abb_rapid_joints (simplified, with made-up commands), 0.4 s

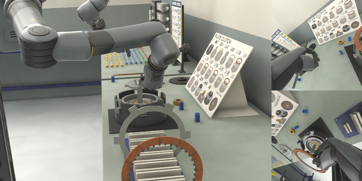R joints -1 70 -2 105 119 -82 100, 452 -285 196, -5 100 -5, -1 -5 -100, 0, tips 17 38 123, 24 52 124, 6 51 124, -14 43 56. L joints 91 53 -88 127 -124 85 -70, 423 43 204, 0 0 -100, -97 -23 0, 0, tips 35 -78 95, 30 -110 121, 6 -40 65, -13 -38 59. Torso joints 735. Base. Camera 66 -1381 493, 29 91 -29, 95 -31 -4
T_ROB_R: MoveAbsJ [-1.2,69.8,-2.3,105.2,119.0,-82.4,99.7], v10, fine, tool0;
T_ROB_R: g_MoveTo 0.0;
T_ROB_R: Set_thumb [16.7,37.6,122.7];
T_ROB_R: Set_index [24.0,52.3,124.1];
T_ROB_R: Set_middle [5.6,51.5,123.9];
T_ROB_R: Set_ring [-13.6,43.1,56.2];
T_ROB_L: MoveAbsJ [90.9,53.0,-88.2,126.5,-124.1,85.5,-69.5], v10, fine, tool0;
T_ROB_L: g_MoveTo 0.0;
T_ROB_L: Set_thumb [35.5,-77.6,94.8];
T_ROB_L: Set_index [29.5,-109.9,120.7];
T_ROB_L: Set_middle [5.6,-40.3,64.6];
T_ROB_L: Set_ring [-13.0,-37.7,59.0];
Set_torso [734.5];
Set_base [0.0,0.0,0.0];

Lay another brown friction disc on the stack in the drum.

T_ROB_R: MoveAbsJ [1.4,68.1,-6.3,103.8,114.1,-81.8,95.7], v60, fine, tool0;
T_ROB_R: Set_thumb [22.8,74.3,101.7];
T_ROB_R: Set_index [22.0,32.2,113.6];
T_ROB_R: Set_middle [5.6,33.7,113.7];
T_ROB_R: Set_ring [-13.5,43.1,56.3];
T_ROB_L: Set_thumb [35.2,-77.3,95.1];
T_ROB_L: Set_index [29.3,-109.9,120.7];
T_ROB_L: Set_middle [5.6,-40.3,64.5];
T_ROB_L: Set_ring [-12.8,-37.7,58.9];
